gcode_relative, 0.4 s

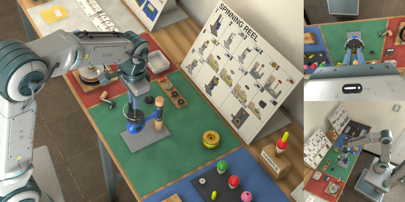R 452 159 198, -1 0 -100, -12 99 1, 16. Base. Camera 192 -583 1168, 25 58 -78, 92 -39 0

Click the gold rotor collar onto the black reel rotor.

G91 G1 X0.0 Y0.3 Z-9.6 A0.0 B0.0 C0.0 S0.2
